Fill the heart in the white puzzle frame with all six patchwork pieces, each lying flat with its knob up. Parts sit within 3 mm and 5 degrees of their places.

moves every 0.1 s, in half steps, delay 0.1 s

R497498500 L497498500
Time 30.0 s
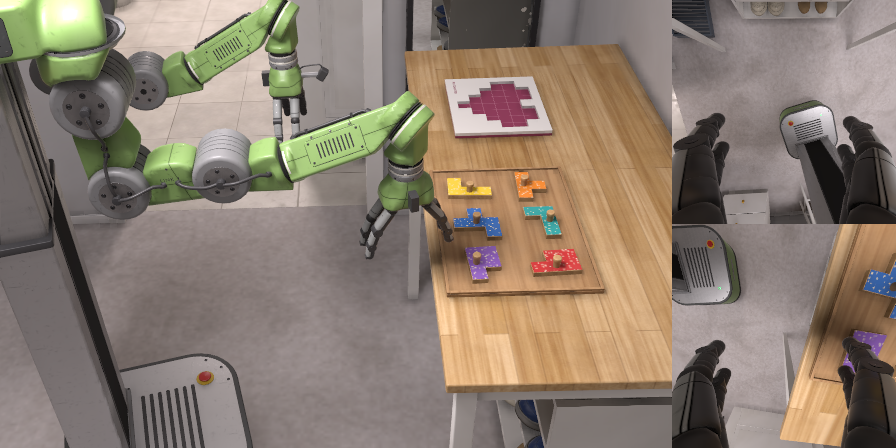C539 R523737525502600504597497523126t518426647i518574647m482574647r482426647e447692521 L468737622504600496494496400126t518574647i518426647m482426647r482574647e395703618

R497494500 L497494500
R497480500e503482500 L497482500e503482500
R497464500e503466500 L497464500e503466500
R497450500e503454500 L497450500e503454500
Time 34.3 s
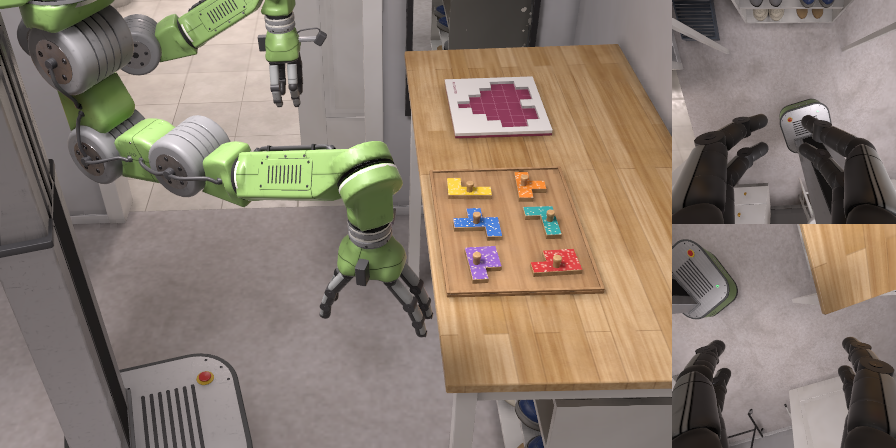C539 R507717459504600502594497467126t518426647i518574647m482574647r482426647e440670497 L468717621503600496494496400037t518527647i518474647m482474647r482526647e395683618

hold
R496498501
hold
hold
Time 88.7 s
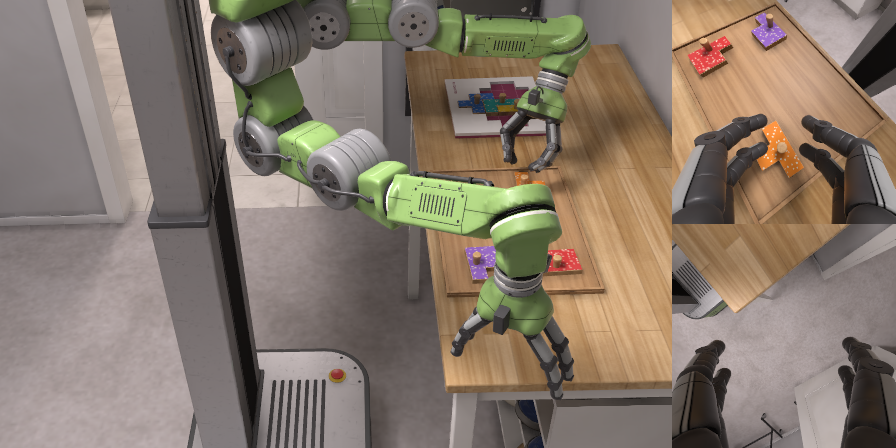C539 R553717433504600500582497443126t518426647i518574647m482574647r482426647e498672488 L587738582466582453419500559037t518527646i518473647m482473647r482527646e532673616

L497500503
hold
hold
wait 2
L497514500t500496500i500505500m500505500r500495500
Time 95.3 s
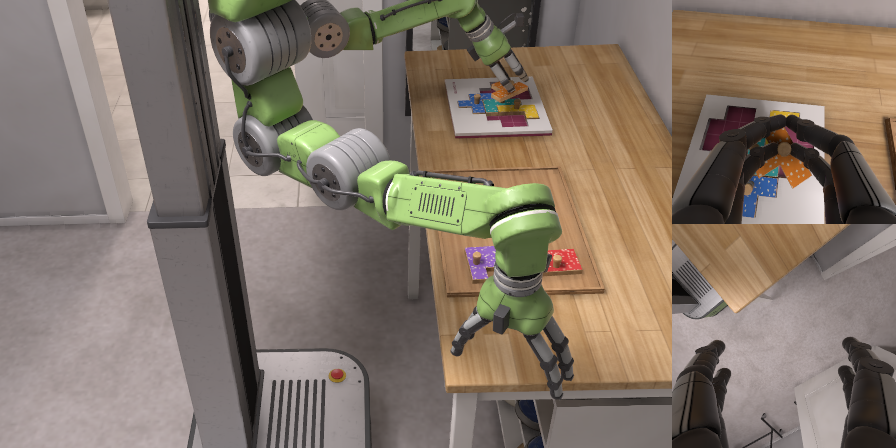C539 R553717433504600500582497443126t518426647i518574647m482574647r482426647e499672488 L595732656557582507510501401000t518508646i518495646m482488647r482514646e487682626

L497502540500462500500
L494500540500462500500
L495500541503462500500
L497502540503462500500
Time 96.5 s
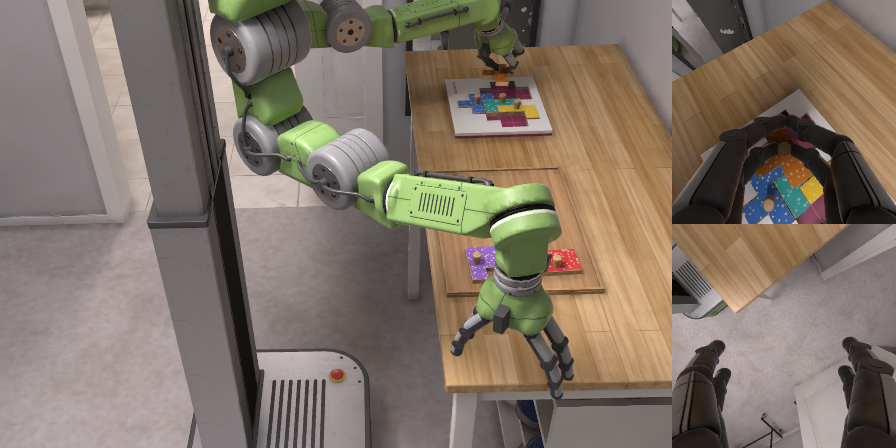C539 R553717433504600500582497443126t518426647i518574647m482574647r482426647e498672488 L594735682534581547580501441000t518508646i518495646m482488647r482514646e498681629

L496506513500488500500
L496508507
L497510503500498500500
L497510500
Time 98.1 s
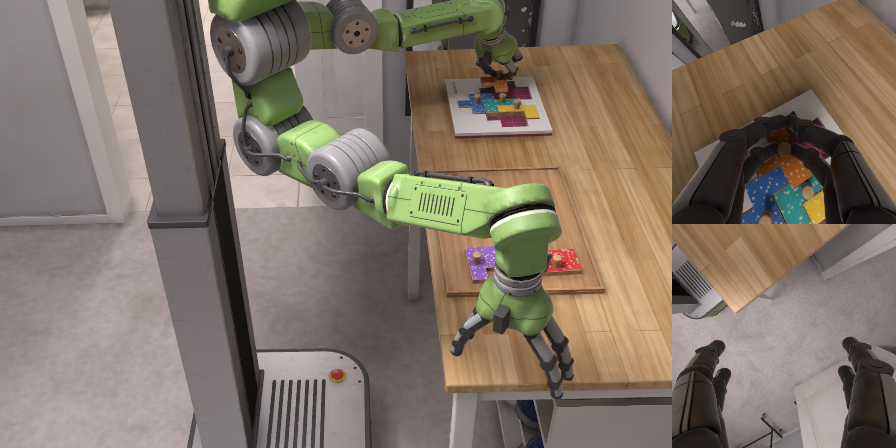C539 R553717433504600500582497443126t518426647i518574647m482574647r482426647e498672488 L593741684530581550585502447000t518508646i518495646m482488647r482514646e501682630

L499522501
L499514501
L499510501
L496510501
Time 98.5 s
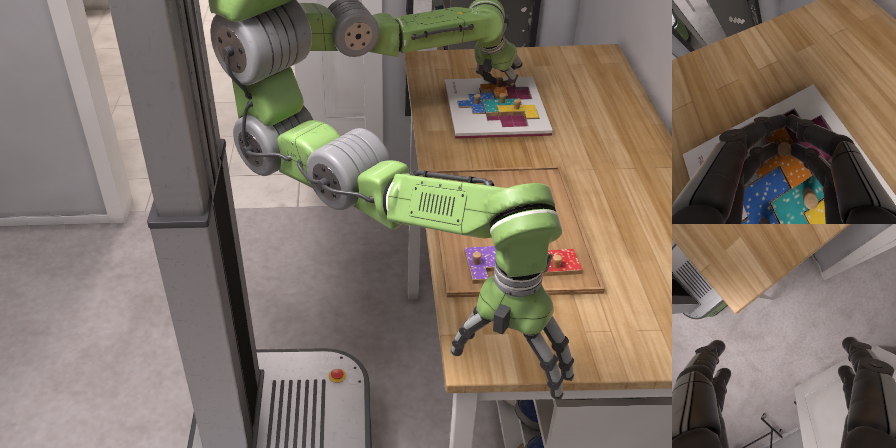C539 R553717433504600500582497443126t518426647i518574647m482574647r482426647e498672488 L593746684530581550585502447000t518508646i518495646m482488647r482514646e502684630

L496508501
L497506500
hold
L497500500
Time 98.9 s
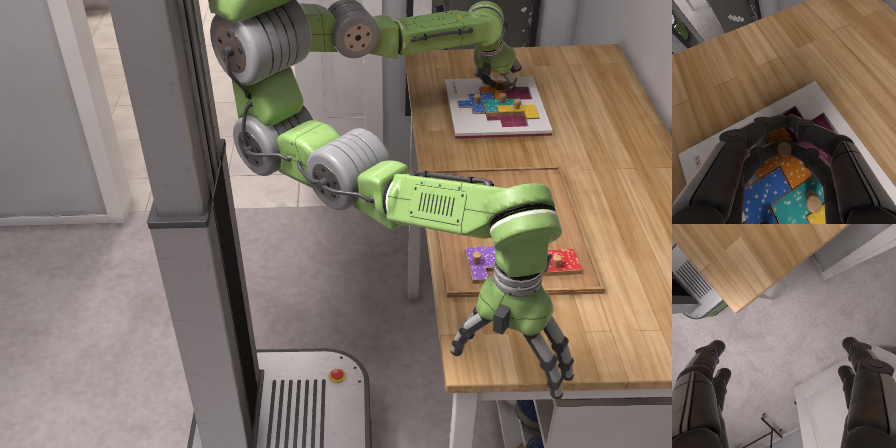C539 R553717433504600500582497443126t518426647i518574647m482574647r482426647e498672488 L593748684530581550585502447000t518508646i518495646m482488646r482514646e502685630

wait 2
Lt500500499i500501499m500503499r500496499
Lt500508500i500492500m500496500r500503500
Lt500516500i500481500m500488500r500510500
Lt500517501i500479501m500486500r500512501
Lr500512500
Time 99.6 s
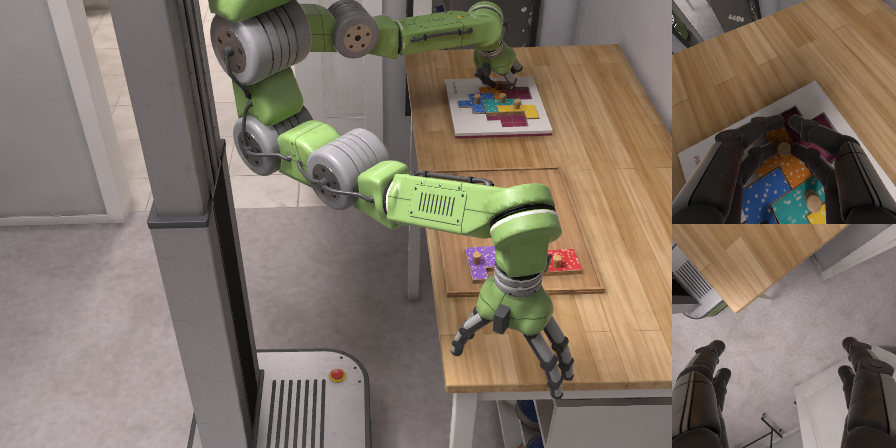C539 R553717433504600500582497443126t518426647i518574647m482574647r482426647e498672488 L593748684530581550585502447018t518519646i518485646m482482647r482518646e501685630

Lt500504500
Lt500501500r500503500
hold
L499486501r500499500
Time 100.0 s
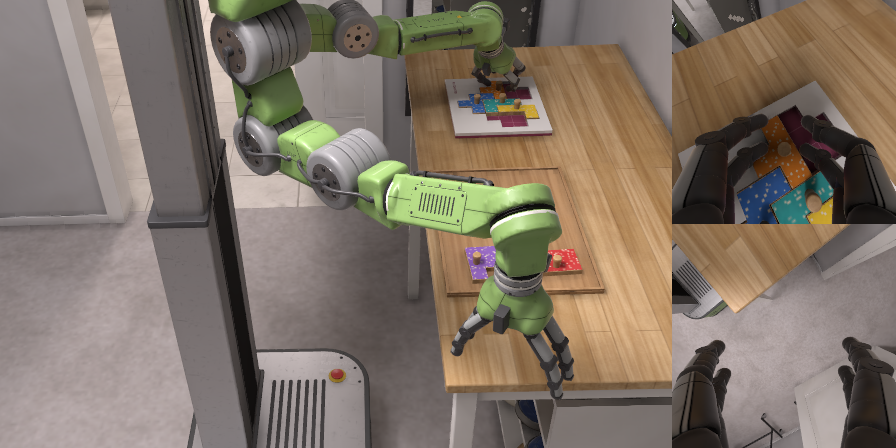C539 R553717433504600500582497443126t518426647i518574647m482574647r482426647e498672488 L593748684530581550585502447036t518526647i518474647m482474647r482527646e501685630

L499462501r500499500
L499450490500502500500
L499458467500508500500
Re501498499 L502470442500516500500e479506481
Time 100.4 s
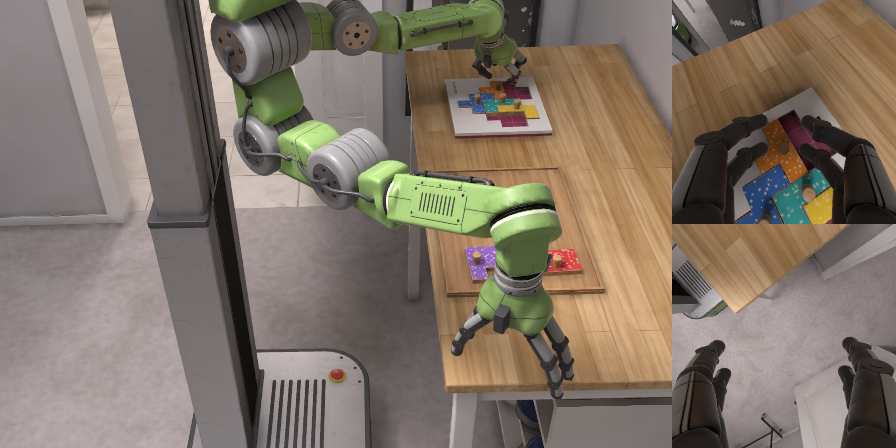C539 R553717433504600500582497443126t518426647i518574647m482574647r482426647e498672488 L593740682531581550584501446037t518526647i518473647m482473647r482527647e499682628

L504476421500522500500e475512477
L505482408500524500500
L507488407500526500500
L507494407499526499500
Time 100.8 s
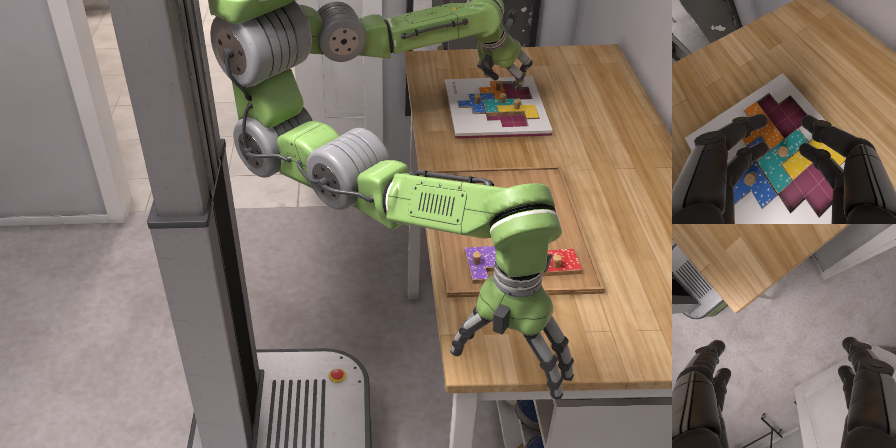C539 R553717433504600500582497443126t518426647i518574647m482574647r482426647e498672488 L594736667537581545576502434037t518526647i518473647m482473647r482527646e495684624

L505496405497526500500
L505496405499526501500
L505496405500526500500
L504498407499526499500
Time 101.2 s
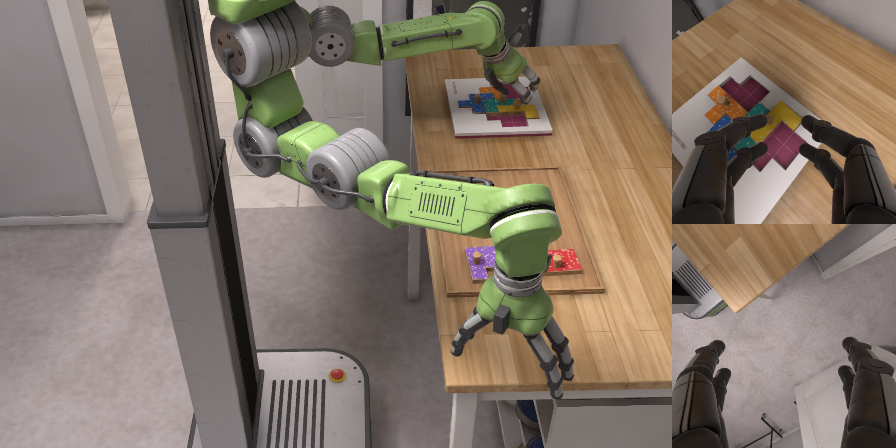C539 R553717433504600500582497443126t518426647i518574647m482574647r482426647e499672488 L596734643546581536559502420037t518526647i518473647m482473647r482527646e490684619

L503500405497528500500
L503498405497528500500
L501500407500526500500
L501500407500526500500
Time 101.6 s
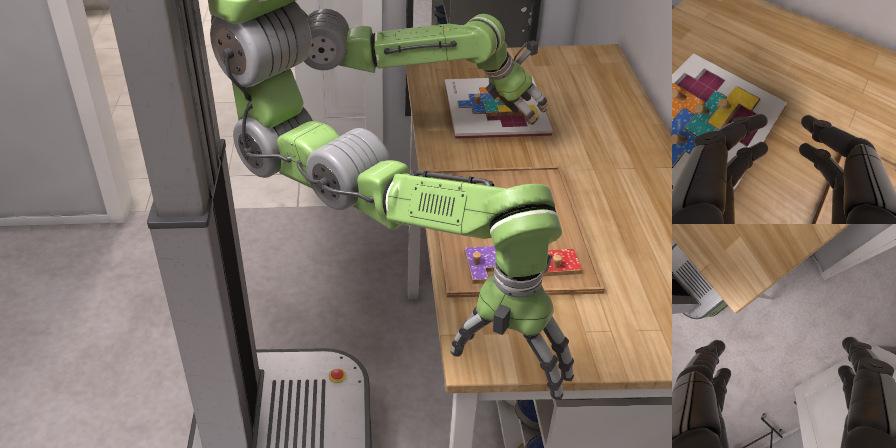C539 R553717433504600500582497443126t518426647i518574647m482574647r482426647e498672488 L597734624552581527544501410037t518526647i518473647m482473647r482527646e488684617

L501500407497526500500
L498500407497526500500
L498500407497528500500
L497498408500528500500
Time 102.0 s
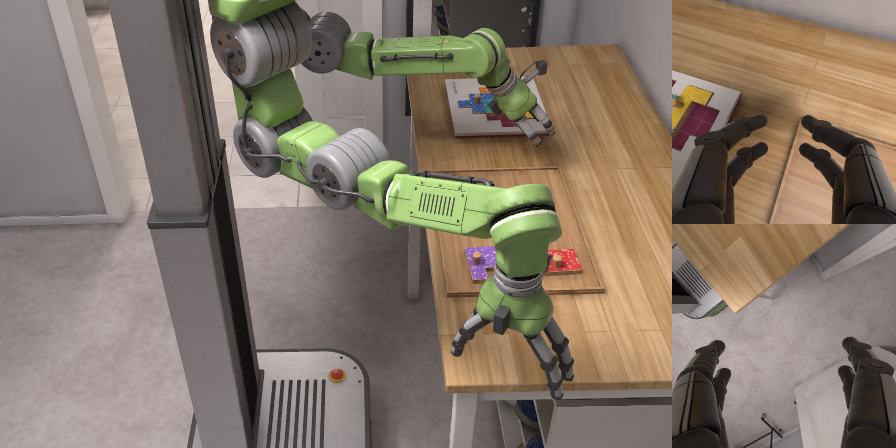C539 R553717433504600500582497443126t518426647i518574647m482574647r482426647e498672488 L598734600557581515524501403037t518526647i518473647m482473647r482527646e488684614

L497498408500526500500
L496498407497526500500
L496500407497528500500
L494500408499528499500
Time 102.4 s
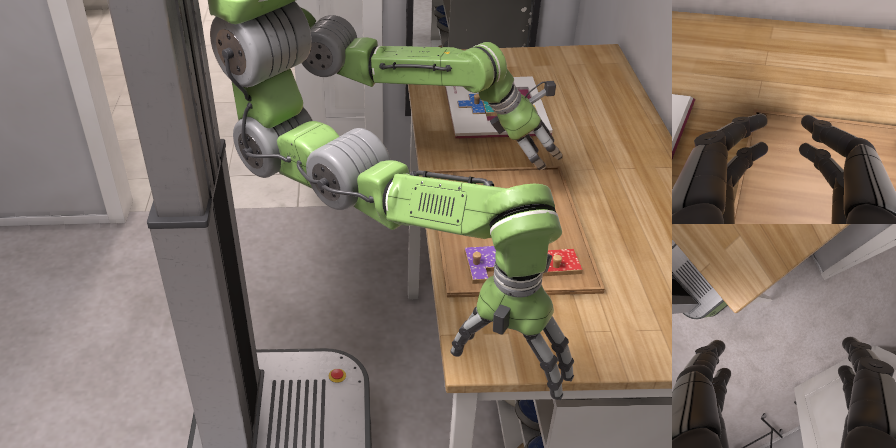C539 R553717433504600500582497443126t518426647i518574647m482574647r482426647e498672488 L597734582558581505507501400037t518526647i518473647m482473647r482527646e490684610

L493498407499528499500
L493500407497528500500
L491500408499526501500
L491500408499526501500
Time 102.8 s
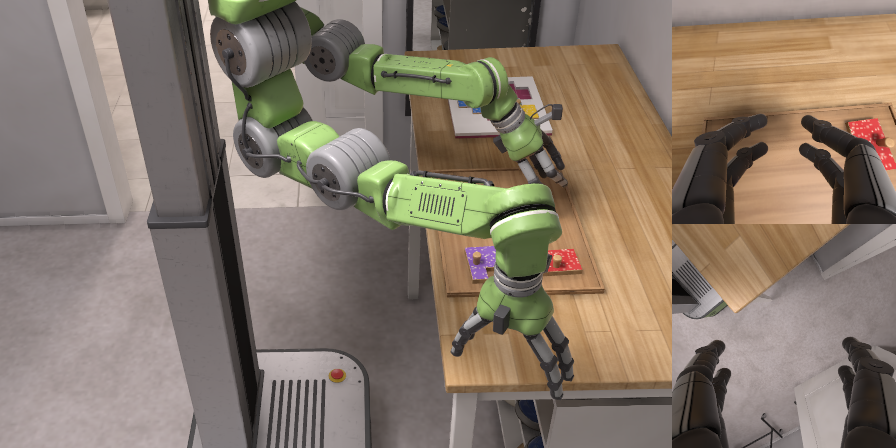C539 R553717433504600500582497443126t518426647i518574647m482574647r482426647e498672488 L596735561558581493486501401037t518526647i518473647m482473647r482527646e494684605

L491500408497528500500
L490500407497528500500
L488500408499528499500
L491502416499524499500
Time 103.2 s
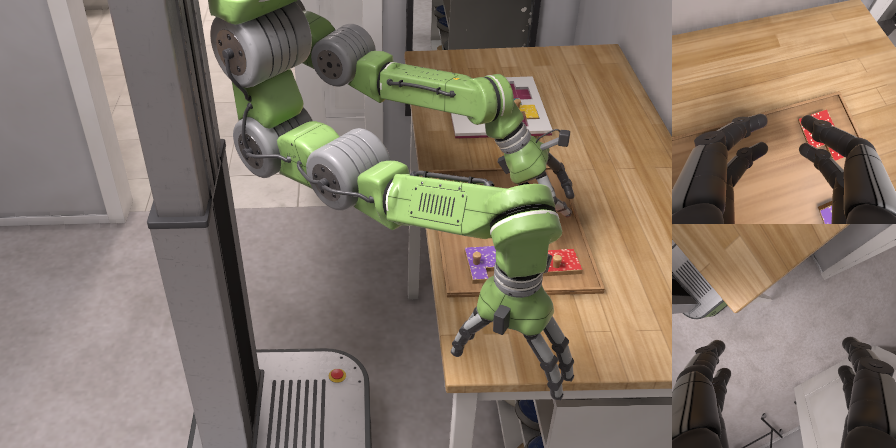C539 R553717433504600500582497443126t518426647i518574647m482574647r482426647e498672488 L594735537555581480464501407037t518526647i518473647m482473647r482527646e499683596

L491504431499520501500
L492504449499516501500
L493504465499512499500
L496506482
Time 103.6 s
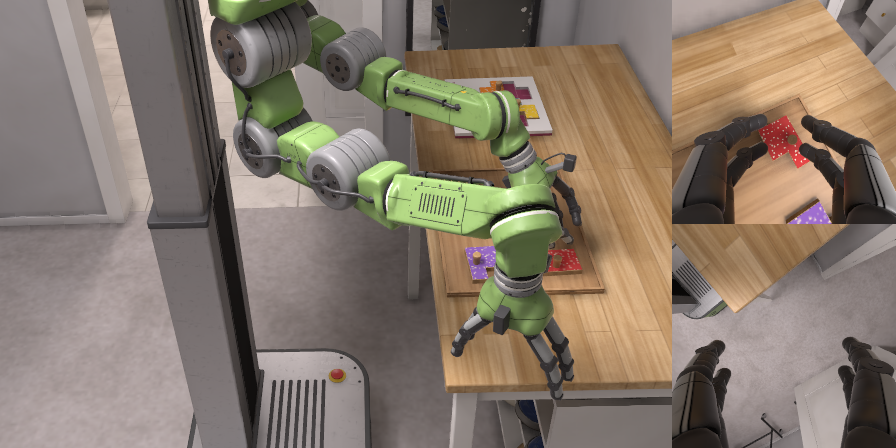C539 R553717433504600500582497443126t518426647i518574647m482574647r482426647e498672488 L593736523551581473452501412037t518526647i518473647m482473647r482527646e502682591

L497508494
L499510501499502501500
L499506501
hold
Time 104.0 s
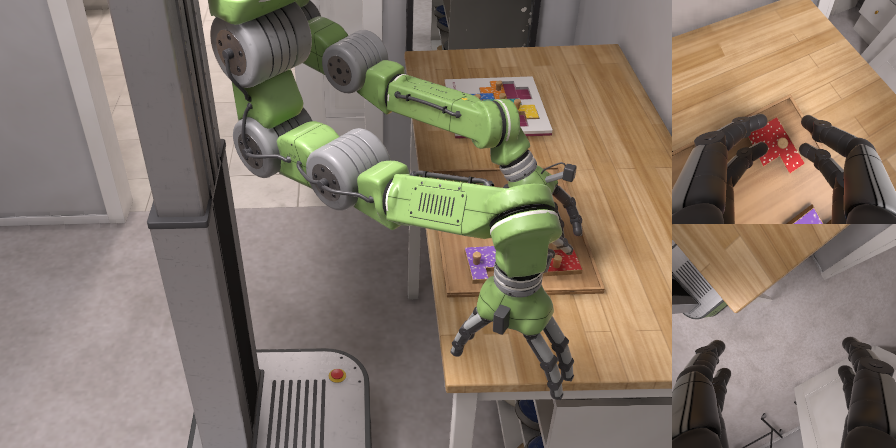C539 R553717433504600500582497443126t518426647i518574647m482574647r482426647e498672488 L593738520551581471450501414037t518526647i518473647m482473647r482527646e503682590

hold
hold
hold
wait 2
L501514501t500495500i500505500m500505500r500495500
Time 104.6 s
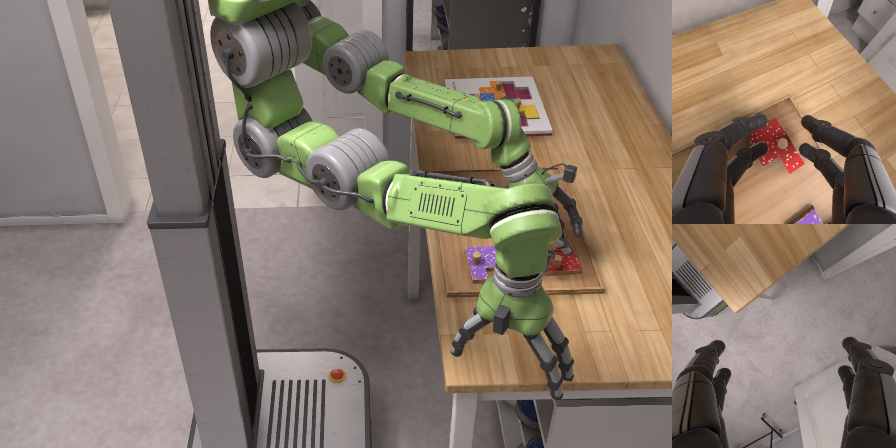C539 R553717433504600500582497443126t518426647i518574647m482574647r482426647e498672488 L593739520550581471449500414037t518526647i518473647m482473647r482527646e503682590

L506528500499498499500
L506532500t500495500i500506500m500505500r500495500
L504530501t500495500i500506500m500505500r500495500
L500522503t500495500i500506500m500505500r500495500
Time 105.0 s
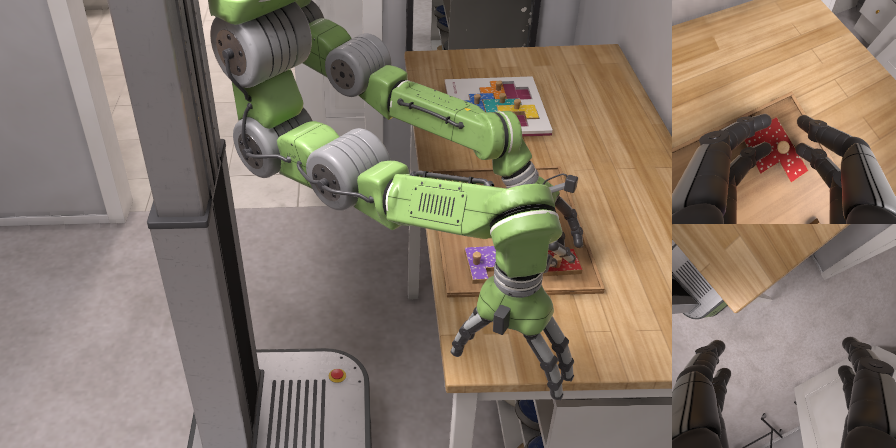C539 R553717433504600500582497443126t518426647i518574647m482574647r482426647e498672488 L594746520551581471450500413025t518520647i518479647m482479647r482521646e505684589

L497514503t500495500i500506500m500505500r500495500
L497506503t500495500i500506500m500505500r500495500
Lt500495500i500506500m500505500r500495500
Lt500495500i500506500m500505500r500495500
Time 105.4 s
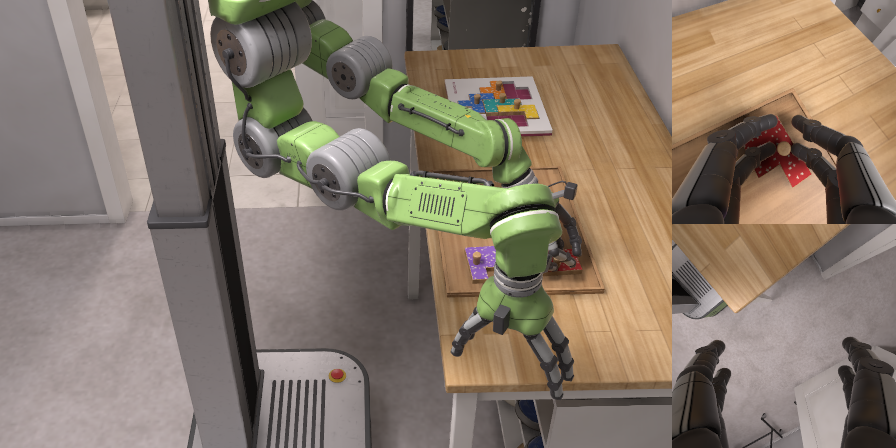C539 R553717433504600500582497443126t518426647i518574647m482574647r482426647e498672488 L594748520551581471450500413013t518515647i518486647m482484647r482516647e505685589

Lt500495500i500506500m500505500r500495500
Lt500495500i500506500m500505500r500499500
Lt500495500i500506500m500501500
Lt500495500m500500499
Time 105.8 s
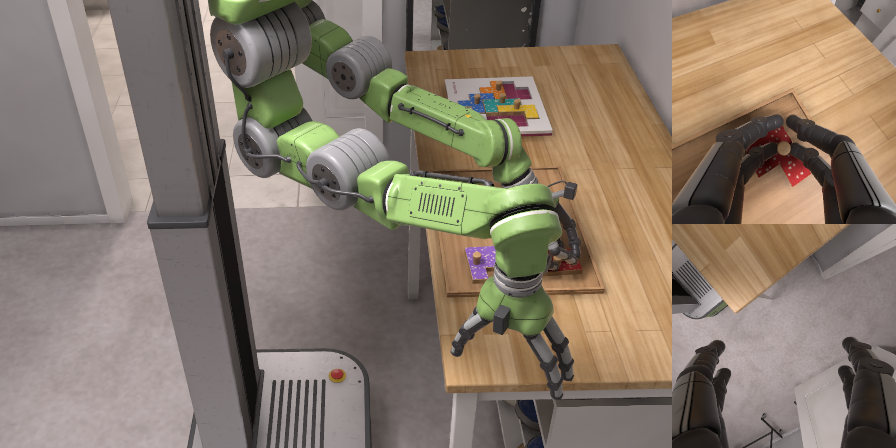C539 R553717433504600500582497443126t518426647i518574647m482574647r482426647e498672488 L594748520551581471450500413000t518509647i518492647m482487647r482514647e505685589

Lt500495497i500509495m500511495r500488495
Lt500486492i500522487m500524488r500475488
Lt500492495i500514492m500517493r500483493
Lt500499499i500503498m500506498r500494498
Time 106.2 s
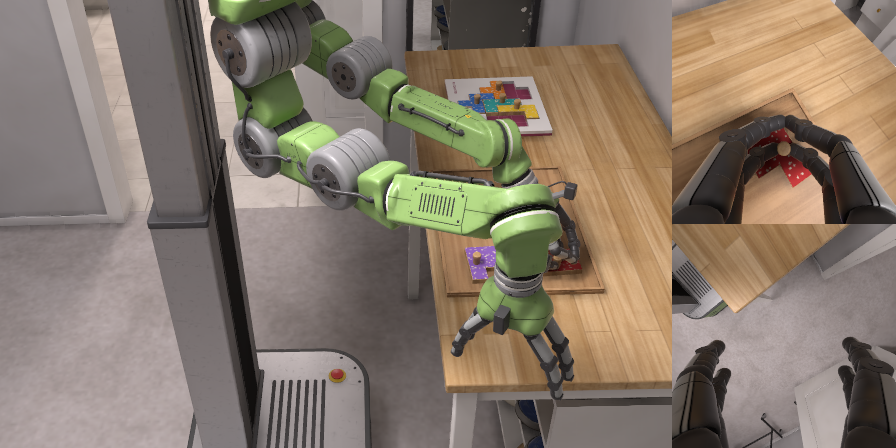C539 R553717433504600500582497443126t518426647i518574647m482574647r482426647e498672488 L594748520551581471450500413000t518506646i518495646m482488646r482512646e505685589

Lt500500499i500502498
hold
Li500502499r500494498
hold
Li500503499
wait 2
L497488503
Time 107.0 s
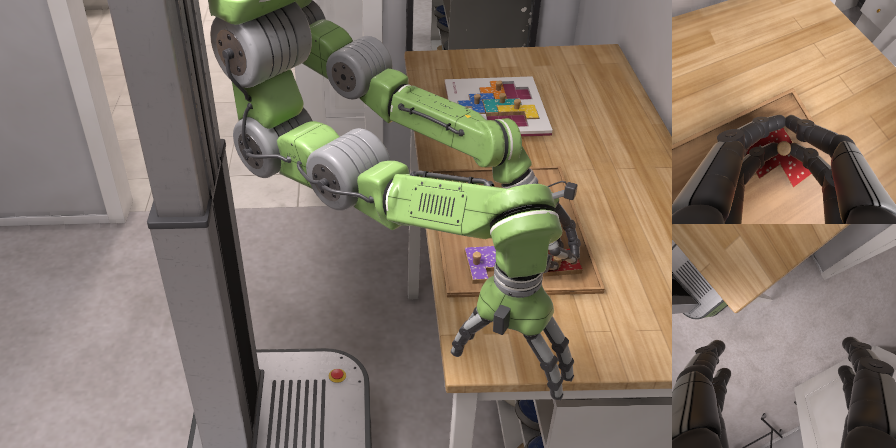C539 R553717433504600500582497443126t518426647i518574647m482574647r482426647e498672488 L594748520551581471450500413000t518508645i518494646m482488647r482513647e505685589

L497480503
L499468501
L497460503t500498500i500504499
L499458501
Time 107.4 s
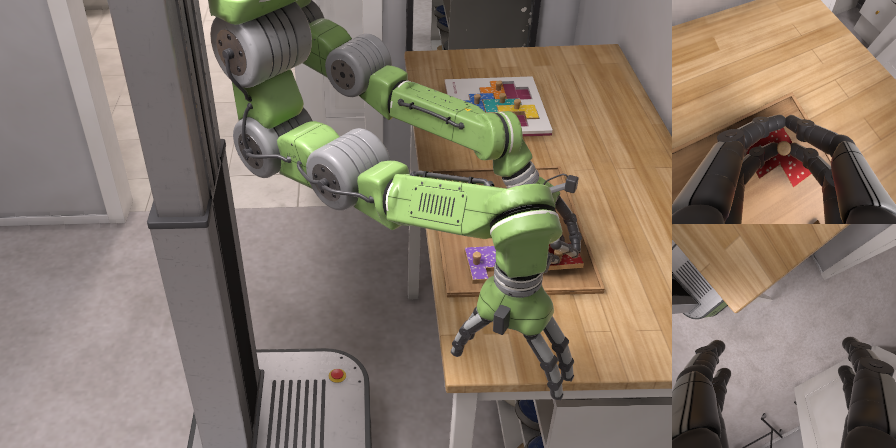C539 R553717433504600500582497443126t518426647i518574647m482574647r482426647e498672488 L594743520551581471450500413000t518508646i518494646m482488647r482513647e504684589

L499466501
L499478501
hold
L497498503
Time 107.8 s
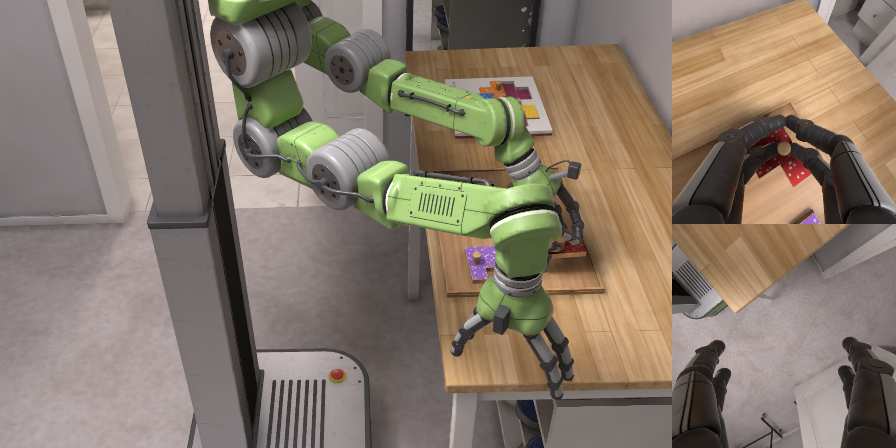C539 R553717433504600500582497443126t518426647i518574647m482574647r482426647e498672488 L594737520551581471450500413000t518508646i518495646m482488647r482513647e504682589

hold
L497498506500502500500
L494492525500506500500
L492484549500514500500
L491480573500522500500
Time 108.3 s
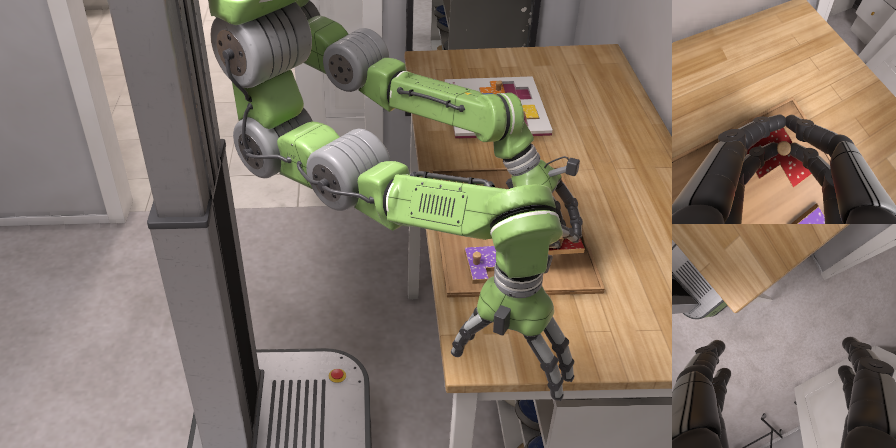C539 R553717433504600501582497443126t518426647i518574647m482574647r482426647e498672488 L594735524549581468446500416000t518508646i518495646m482488647r482513647e502682593

L489484592500526500500
L489488600500528500500
L489492600500530500500
L489494600500530500500
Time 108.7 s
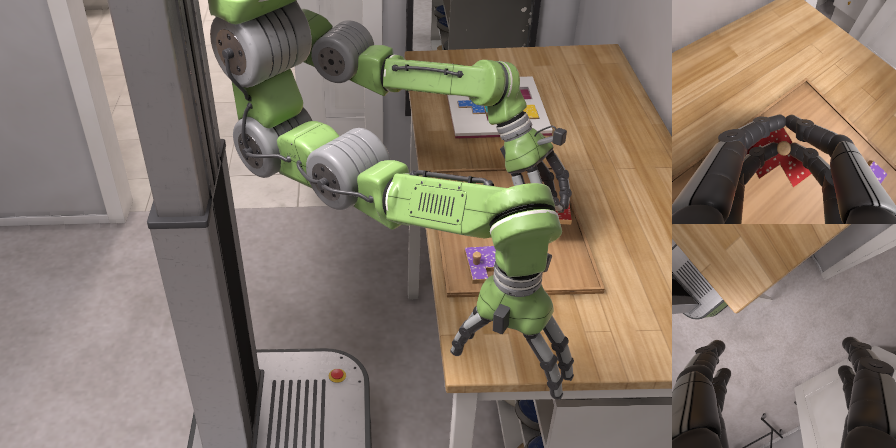C539 R553717433504600500582497443126t518426647i518574647m482574647r482426647e498672488 L592733542543581460432500427000t518508646i518495646m482488647r482513647e497684603

L489494600500530500500
L489496600500530500500
L489498600501530501500
L489498600501530501500
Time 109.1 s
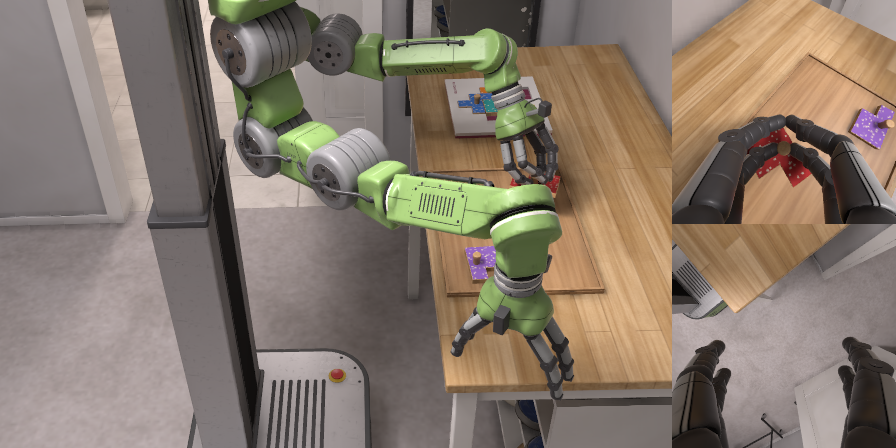C539 R553717433504600501582497443126t518426647i518574647m482574647r482426647e498672488 L589732563534580451417500444000t518508646i518495646m482488647r482513647e493685613

L487498599500530500500
L489500600500530500500
L489500600501530501500
L489500600501530501500
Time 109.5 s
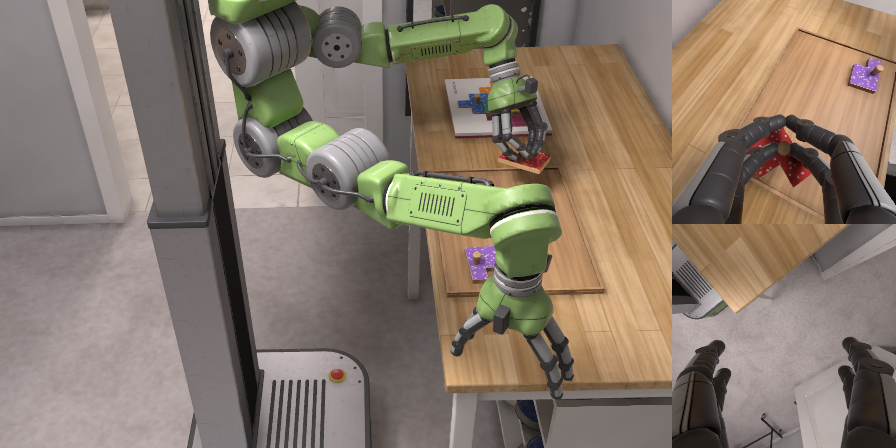C539 R553717433504600500582497443126t518426647i518574647m482574647r482426647e498672488 L587732586521580444406500466000t518508646i518495646m482488647r482513647e496683620

L489500600500530500500
L489500600500528500500
L489500600501528501500
L487500599501530501500
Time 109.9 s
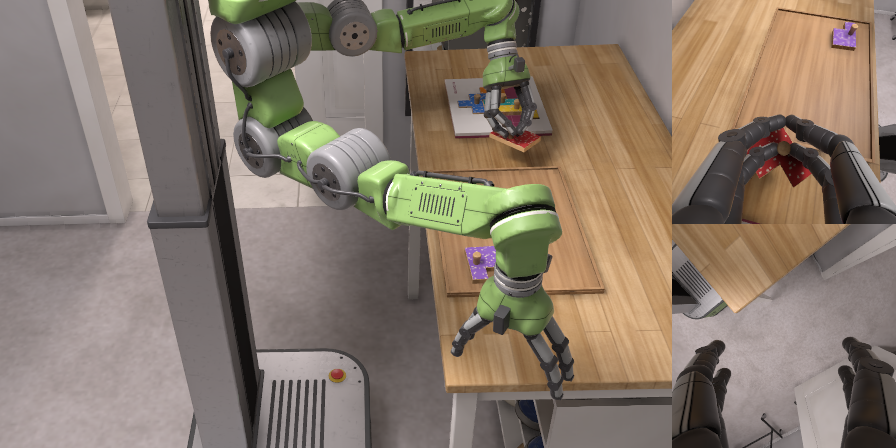C539 R553717433504600500582497443126t518426647i518574647m482574647r482426647e498672488 L584732607509580441401501486000t518508646i518495646m482488647r482513647e503680627

L489500597501530499500
L490502599503530500500
L487502599501530501500
L489502597501528501500
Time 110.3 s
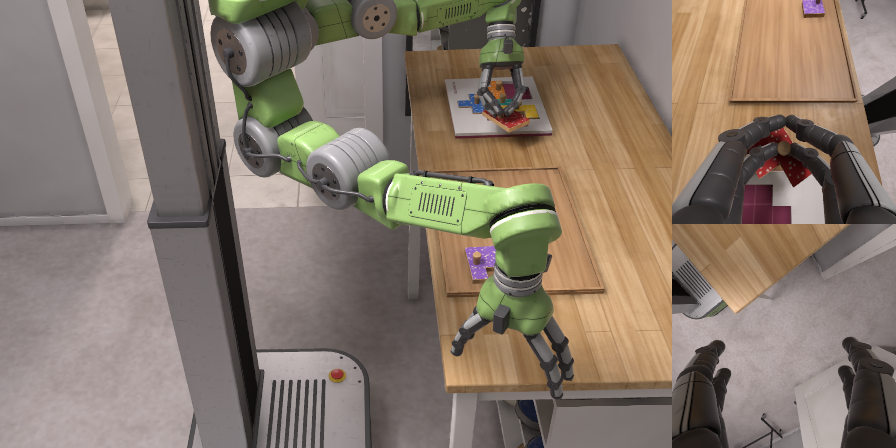C539 R553717433504600500582497443126t518426647i518574647m482574647r482426647e498672488 L582733629495580440400501509000t518508646i518495646m482488647r482513647e513675637

L489504595501528499500
L490506582501524499500
L491506565503520500500
L491508545503514500500
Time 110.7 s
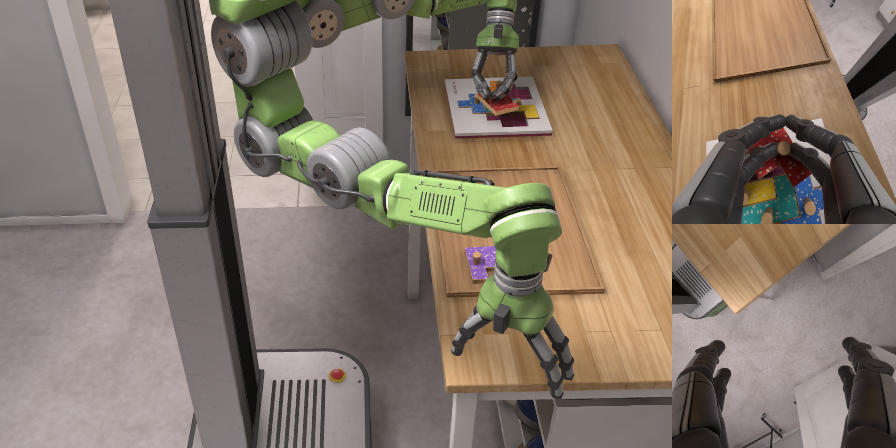C539 R553717434504600500582497443126t518426647i518574647m482574647r482426647e498672488 L580734645486580442403501525000t518508646i518495646m482488647r482513647e520672645

L493510530503510500500
L496506515
hold
L499498499500500500500
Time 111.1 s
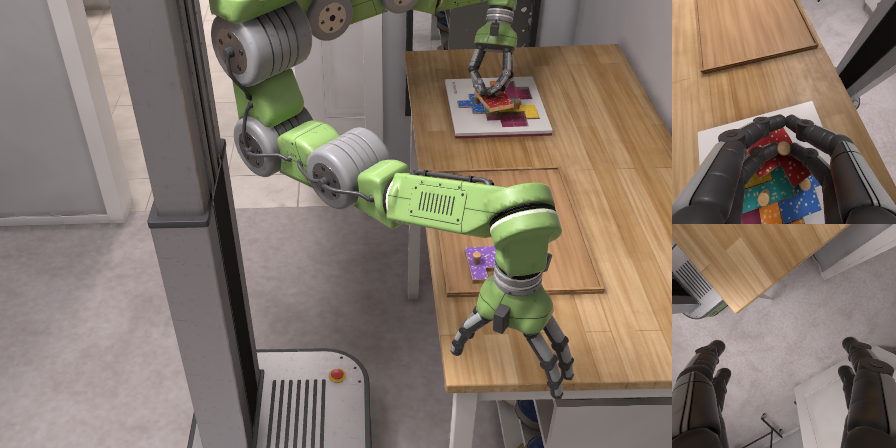C539 R553717433504600500582497443126t518426647i518574647m482574647r482426647e498672488 L579736651482581444405501531000t518508646i518495646m482488647r482513647e524670650

L499498499
hold
hold
Le496516499
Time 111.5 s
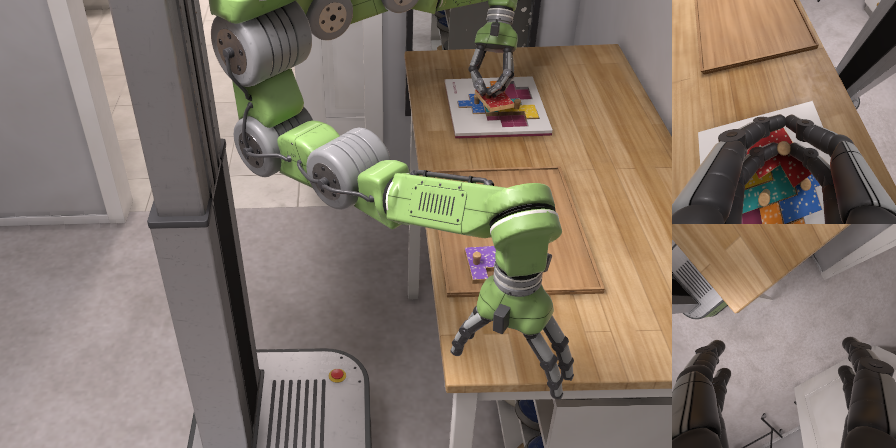C539 R553717433504600500582497443126t518426647i518574647m482574647r482426647e498672488 L579736650482580444405500531000t518508646i518495646m482488647r482513647e524670650

B499506497
B498516491
B497527484
B496537478
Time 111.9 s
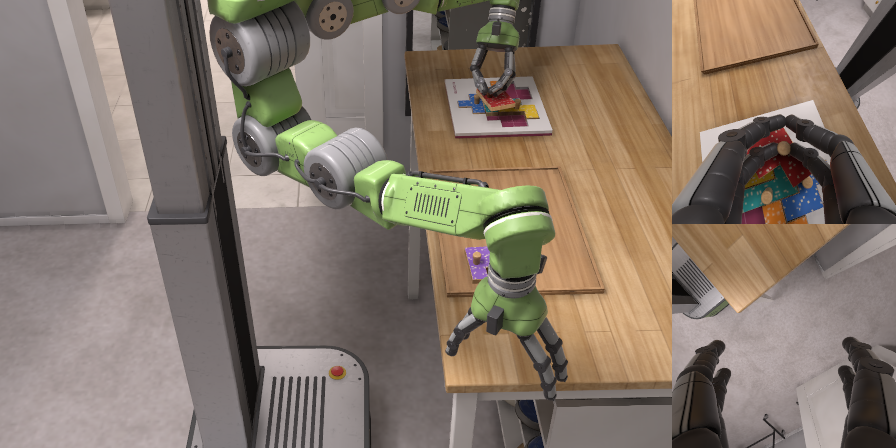C539 R549718435504600501580497441126t518426647i518574647m482574647r482426647e496672493 L581735652480581444406500534000t518508646i518495646m482488647r482513647e525671654

B496546473
B495552470
B495557467
B494559465
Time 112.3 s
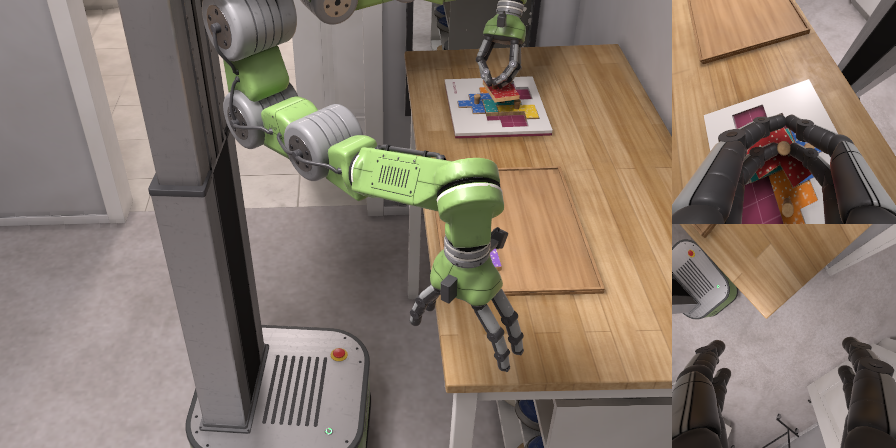C539 R535716451504600500575497434126t518426647i518574647m482574647r482426647e487672511 L586736664475580446409501542000t518508646i518495646m482488647r482513647e531671669

B495559465
B495557467
B495553469
B495547472
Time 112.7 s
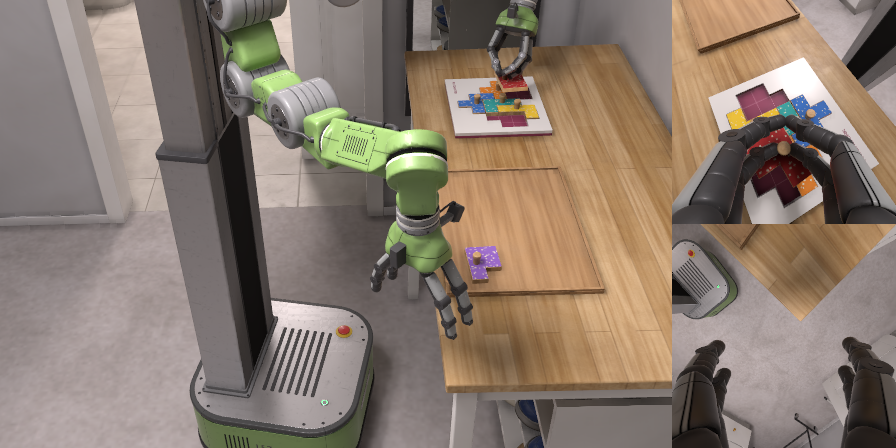C539 R521717468504600499568497427126t518426647i518574647m482574647r482426647e480672532 L594736674470580449414500551000t518508646i518495646m482488647r482513647e540671685

B496539477
B497529483
B498518490
B499508496
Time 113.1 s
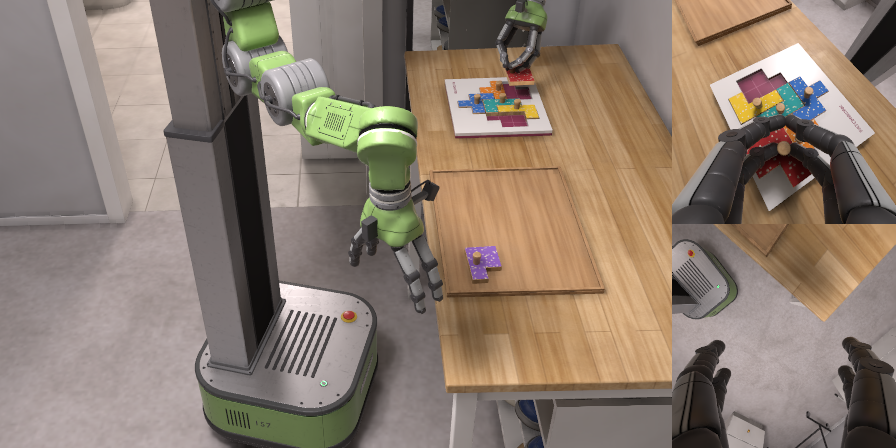C539 R515716478504600499564496423126t518426647i518574647m482574647r482426647e477672544 L598736680467580450417501556000t518508646i518495646m482488647r482513647e544671693

hold
hold
hold
hold
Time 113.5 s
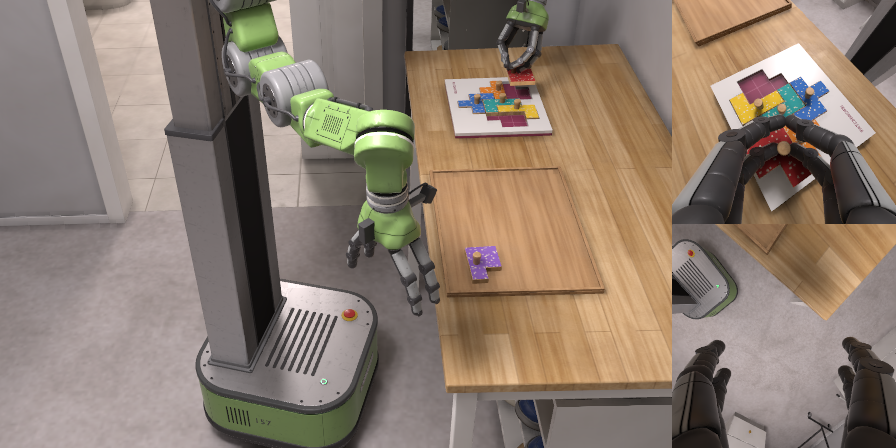C539 R514717477504600499564497423126t518426647i518574647m482574647r482426647e477672544 L598736679467581451417500556000t518508646i518495646m482488647r482513647e545671693

Le497512500
hold
hold
hold
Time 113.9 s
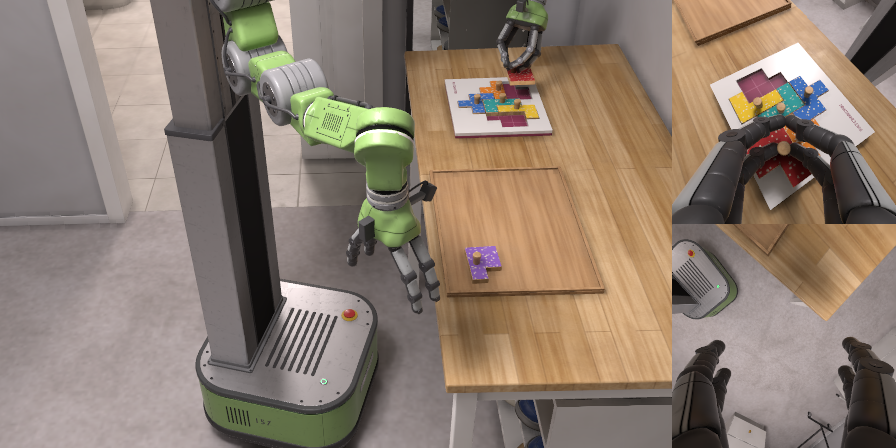C539 R514717478504600499564497423126t518426647i518574647m482574647r482426647e477672545 L598736680467580450417500556000t518508646i518495646m482488647r482513647e544672693

hold
L497502500
L497508503
Re501498499 L497508503e501516499
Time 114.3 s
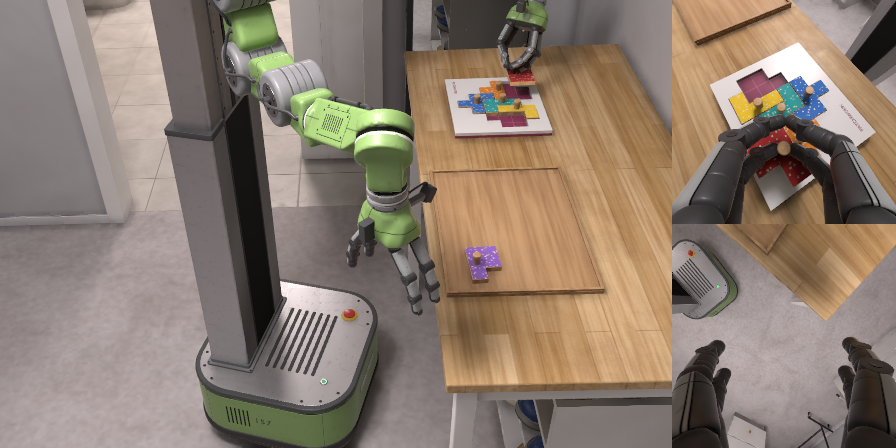C539 R514717477504600499564497423126t518426647i518574647m482574647r482426647e477672545 L598736679467581451417500556000t518508646i518495646m482488647r482513647e545672693

L497504503e501514499
Re501498499 Le501508499
hold
hold
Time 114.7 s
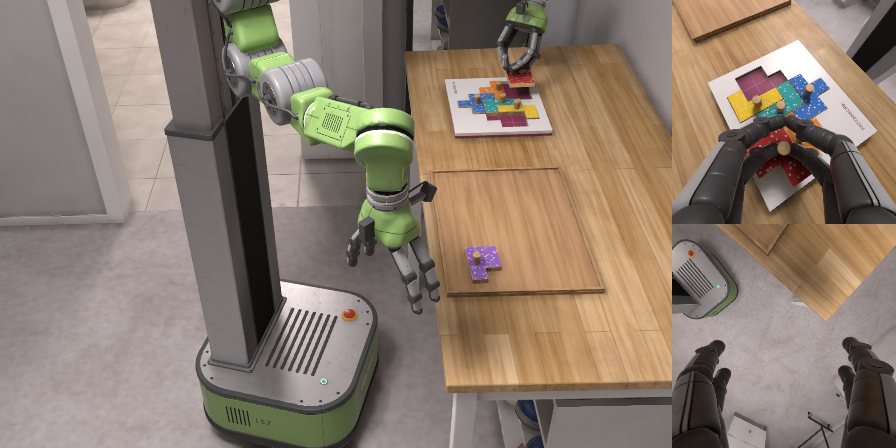C539 R514717478504600499564497423126t518426647i518574647m482574647r482426647e477672545 L598737680467580451417500556000t518508646i518495646m482488647r482513647e544675693

hold
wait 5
L496500499
hold
hold
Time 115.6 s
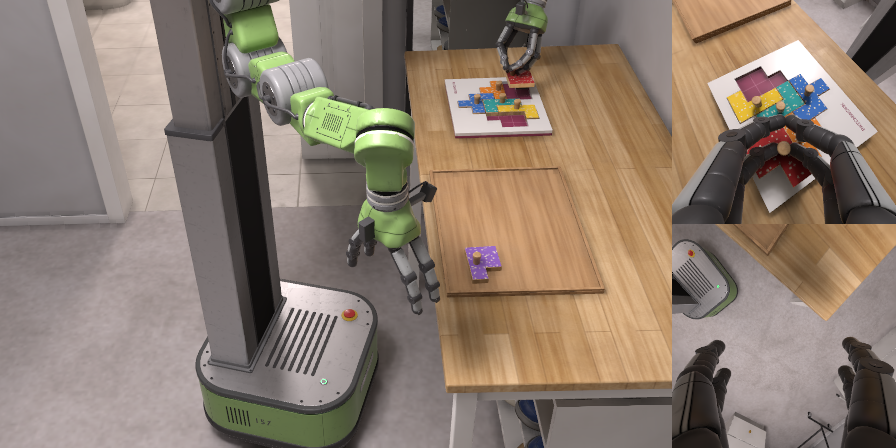C539 R514717477504600499564497423126t518426647i518574647m482574647r482426647e477671545 L598738679467580451417500556000t518508646i518495646m482488647r482513647e544675693

hold
L496510501500502500500
L496524501
L497528500
L497526500
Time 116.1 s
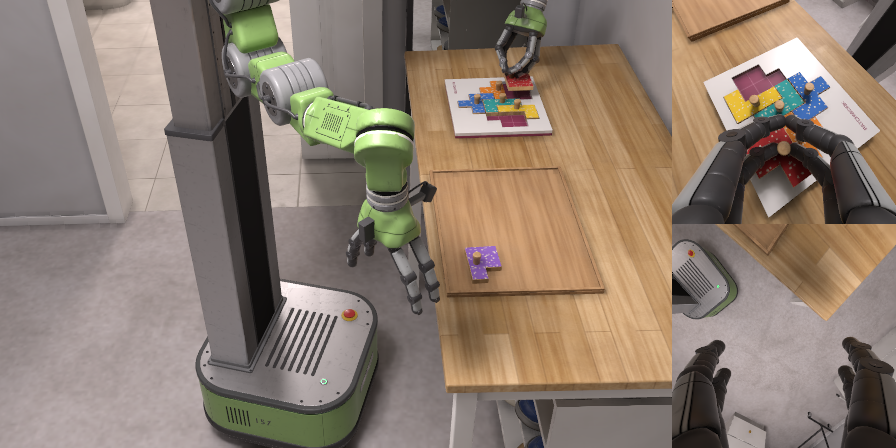C539 R514717477504600499564497423126t518426647i518574647m482574647r482426647e477671545 L598741679466580451418500557000t518508646i518495646m482488647r482513647e545677693

L497520500
L496514501
L496510501
L497512500
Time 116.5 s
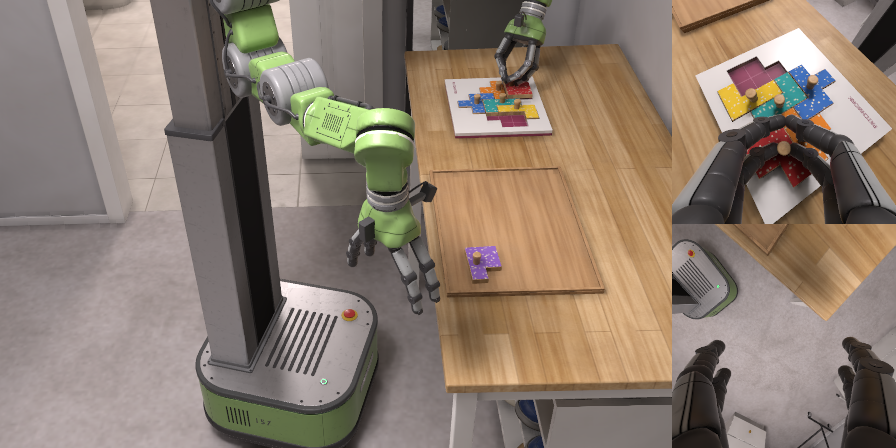C539 R514717477504600499564497423126t518426647i518574647m482574647r482426647e476671545 L598745679467580451418500557000t518508646i518495646m482488647r482513647e545680693

L497508500500500500500
L499506501
hold
hold
